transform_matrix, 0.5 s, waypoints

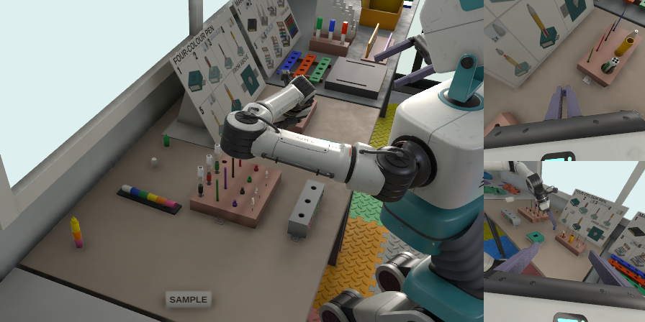R 440 -246 184, 39 83 -40, 92 -39 10, 128. L 536 133 45, 52 -12 -85, -22 -98 0, 10. Base. Camera -415 1012 930, 61 -50 -61, -61 -79 4
right matrix: 0.070 0.917 0.392 0.440 0.404 -0.385 0.830 -0.246 0.912 0.100 -0.398 0.184; gripper: 0.128
left matrix: 0.827 -0.217 0.519 0.536 -0.183 -0.976 -0.117 0.133 0.532 0.001 -0.847 0.045; gripper: 0.010
base: 0.000 0.000 0.000

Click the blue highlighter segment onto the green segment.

left matrix: 0.829 -0.198 0.522 0.544 -0.166 -0.980 -0.107 0.158 0.533 0.002 -0.846 0.098; gripper: 0.000
